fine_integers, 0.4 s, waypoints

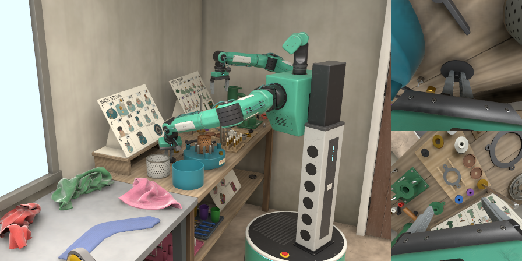R 573 80 1043, 0 0 -100, 0 100 0, 110. L 368 634 807, 38 -18 -91, 41 91 0, 13. Base. Camera -1226 1819 1570, 72 -62 -30, -65 -76 0
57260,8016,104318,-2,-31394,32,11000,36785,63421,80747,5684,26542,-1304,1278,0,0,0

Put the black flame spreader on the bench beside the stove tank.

57239,7983,104325,-4,-31402,15,11000,36807,63373,80806,5698,26542,-1301,2378,0,0,1
